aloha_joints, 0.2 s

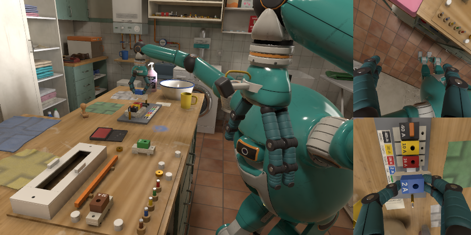R joints 91 107 -64 52 102 -98 -2, 402 -713 131, 2 -2 -100, 89 -46 3, 39, tips 0 -28 145, 12 28 146, -12 28 146. L joints 147 94 -78 109 -53 115 -34, 370 295 292, 0 0 -100, 0 -100 0, 126, tips 0 75 145, 12 -74 147, -12 -74 147. Torso joints 392. Base. Camera 604 585 485, -30 -88 -36, -95 30 5
[2.573, 1.640, -1.361, 1.911, -0.924, 2.007, -0.596, 1.00, 0.000, 0.075, 0.145, 0.012, -0.074, 0.147, -0.012, -0.074, 0.147, 1.582, 1.864, -1.124, 0.907, 1.781, -1.702, -0.034, 0.31, 0.000, -0.028, 0.145, 0.012, 0.028, 0.146, -0.012, 0.028, 0.146, 0.392, 0.000, 0.000, 0.000]

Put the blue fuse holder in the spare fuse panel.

[2.573, 1.640, -1.361, 1.911, -0.924, 2.007, -0.596, 1.00, 0.000, 0.075, 0.145, 0.012, -0.074, 0.147, -0.012, -0.074, 0.147, 1.514, 1.881, -1.159, 0.952, 1.848, -1.620, -0.008, 0.19, 0.000, -0.005, 0.137, 0.012, 0.010, 0.141, -0.012, 0.011, 0.141, 0.392, 0.000, 0.000, 0.000]
